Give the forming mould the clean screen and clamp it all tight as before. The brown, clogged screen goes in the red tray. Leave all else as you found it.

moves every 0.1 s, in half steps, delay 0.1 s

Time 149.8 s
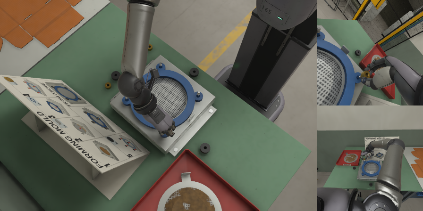C567 R496723327500600500573500431015t513525604i520553605m505552605r491536546e495647405

hold
R503498500
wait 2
R503502500
R502504497
R502508497
R502510497
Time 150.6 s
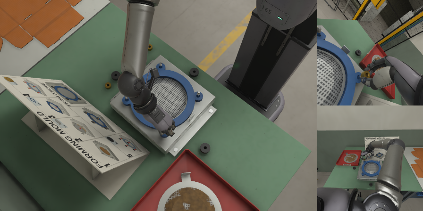C567 R496723328500600500573500431015t513525604i520553605m505552605r491536546e495647405

R503516500
R503522500
R503528502
R503528500
R503524500
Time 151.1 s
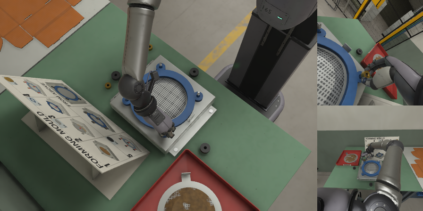C567 R496727327500600500573500432015t513525604i520553605m505552605r491536546e495649404

R503518500
R503510500
hold
hold
hold
